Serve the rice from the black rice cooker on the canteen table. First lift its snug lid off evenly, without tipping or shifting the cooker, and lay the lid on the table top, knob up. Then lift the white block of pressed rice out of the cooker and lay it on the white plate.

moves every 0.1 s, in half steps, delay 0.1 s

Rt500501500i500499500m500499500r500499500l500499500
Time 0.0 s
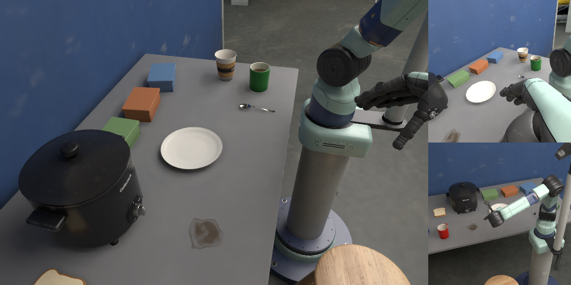C542 R571587360428569489480494598096t515488623i521606624m504606625r487607622l472604602e624530429

R492500501500498500500t500512501i500488501m500488500r500488500l500491505
R480502503502496498500t500511501i500487501l500492504
R455504508502492498500t500514501i500487501m500488500r500489500e461482513
R427504511503486496500t500513500i500489500m500488500r500488500l501490504
R399506517503480494500t500506501i500497500m500499500r500493500l500495502
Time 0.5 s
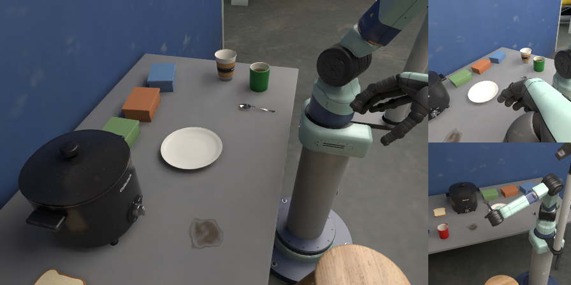C542 R566588360429569488477493597075t515502624i521591626m504593625r488594622l473594608e622529430

R382506519505476491500t501523499i500488500m500494500r500493500l500494501
R370508521505474491500t500505500i500498500m500498500e450478535
R364508522507472491500t501523496i500488499m500491499e455482530
R362510522507472491500t500492500i500502500m500497500
R362508522507472491500i500503500
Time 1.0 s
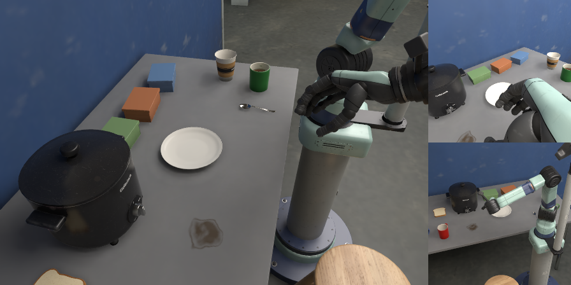C542 R540590364437574478459492591043t516523624i521578625m504584625r488585622l473586609e610524436

R362508522505472491500t499486501
R364508522505472493500e467494510
R362508522505472493500e474496499
R364508522505472493500
R362508522505474491500
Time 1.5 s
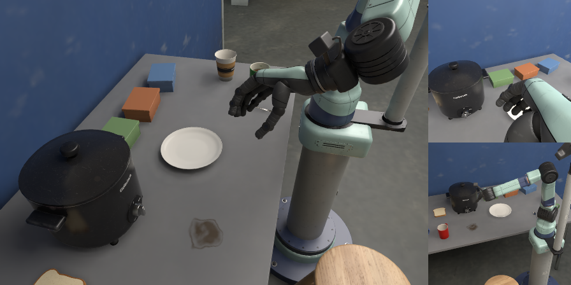C542 R510592368447579470440491580059t515510624i521584626m504584625r488585622l473586609e602522440

R362508522505474491500
R359508520507474491500e463510460
R359508520505472493500e456512455
R361510520505472493500e443516453
R361510520505472493500e428516459
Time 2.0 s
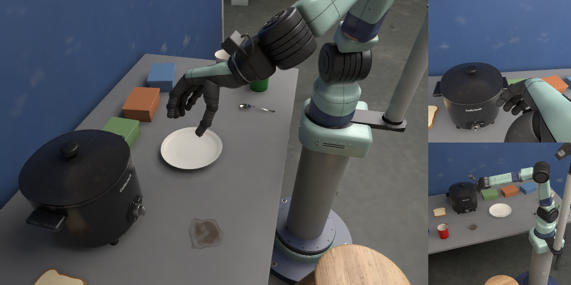C542 R481594371460584464425492566059t515510624i521584626m504584625r488585622l473586609e594523433

R359512520505472491500e413520465
R359512518505472491500
R361514520505474491500
R367516517505474493500
R369518517505474493500
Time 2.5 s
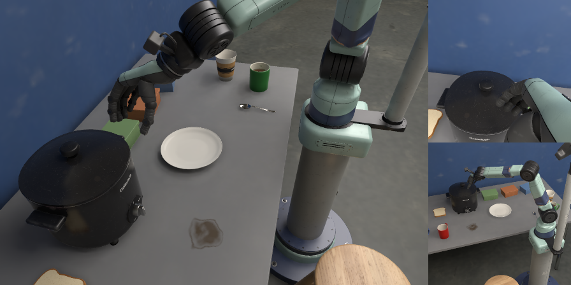C542 R452597375473588461413495549059t515510624i521584626m504584625r488585622l473586609e575527426

R369518515505474493500
R371518517505474491500
R379518518503476492500
R395516516503480494500
R421512512501486496500
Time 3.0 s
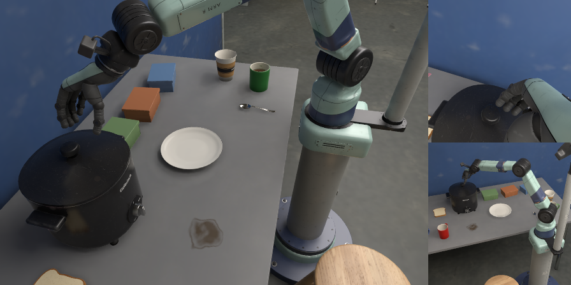C542 R425601378486591461405499531059t515510624i521584626m504584625r488585622l473586609e547536432

R448506507502490498500e443534526
hold
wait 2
R500500500
hold
R500504500
